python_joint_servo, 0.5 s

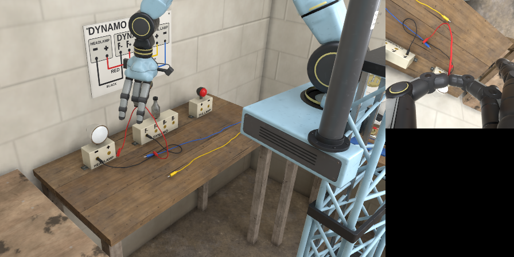R joints -18 31 14 118 -15 28 -85, 578 294 1159, 8 5 -100, -61 79 -1, 0, tips 0 -13 159, 30 95 176, 0 5 161, -30 95 176. Torso joints 754. Base. Camera -369 865 1692, 66 -56 -50, -64 -77 3
arm.servo_j([-0.313, 0.544, 0.244, 2.052, -0.261, 0.482, -1.484])
arm.gripper.move(0.000)
arm.move_thumb(0.000, -0.013, 0.159)
arm.move_index(0.030, 0.095, 0.176)
arm.move_middle(0.000, 0.005, 0.161)
arm.move_ring(-0.030, 0.095, 0.176)
torso.move(0.754)
base.move(0.000, 0.000, 0.000)

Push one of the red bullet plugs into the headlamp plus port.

arm.servo_j([-0.575, 0.658, 0.110, 2.184, -0.327, 0.227, -1.254])
arm.move_thumb(0.000, 0.007, 0.145)
arm.move_index(0.030, 0.094, 0.176)
arm.move_middle(0.000, -0.025, 0.136)
arm.move_ring(-0.030, 0.094, 0.176)
